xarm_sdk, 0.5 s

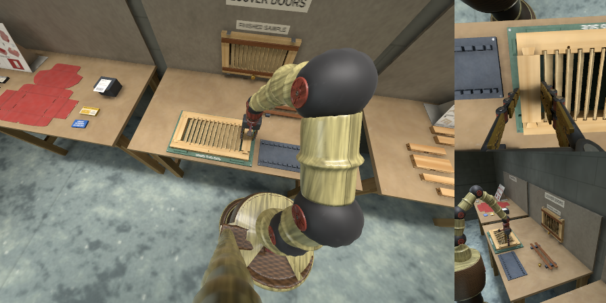R 491 166 62, -1 0 -100, 0 100 0, 49. Base. Head 11 66. Camera 36 205 846, 40 7 -91, 19 -98 0
arm.set_servo_cartesian([491.1, 166.4, 62.2, 179.8, -0.4, 179.9])
arm.set_gripper_position(316)
base.move(0.0, 0.0, 0.0)
head.move(10.7, 65.9)

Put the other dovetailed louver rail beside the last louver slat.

arm.set_servo_cartesian([491.3, 166.2, 54.7, 179.9, -0.4, 179.7])
arm.set_gripper_position(256)
